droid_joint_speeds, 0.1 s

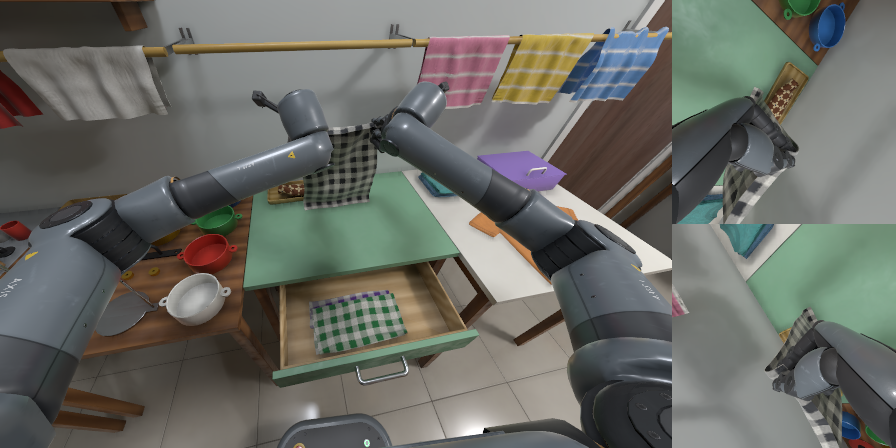R joints 55 52 -38 99 43 -66 -156, 764 -184 1103, 94 35 -3, 6 -23 -97, 0, tips 16 39 124, 24 50 125, 6 46 124, -14 43 57. L joints 76 35 -62 91 33 -80 -126, 746 22 1104, 99 -15 -3, -1 -25 97, 0, tips 16 -39 124, 24 -49 124, 6 -49 125, -14 -42 56. Torso joints 598. Base. Head -6 45. Camera 131 -8 1355, 71 -7 -70, -10 -100 0

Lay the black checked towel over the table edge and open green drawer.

[-0.26, 0.14, 0.05, 0.35, -0.05, -0.04, 0.16, 1.00, 0.000, 0.000, 0.000, 0.000, 0.000, 0.000, 0.000, 0.000, 0.000, 0.000, 0.000, 0.000, -0.16, 0.08, -0.05, 0.33, -0.11, -0.12, 0.17, 1.00, 0.000, 0.000, 0.000, 0.000, 0.000, 0.000, 0.000, 0.000, 0.000, 0.000, 0.000, 0.000, -0.001, 0.000, 0.000, 0.00, 0.00, 0.00]
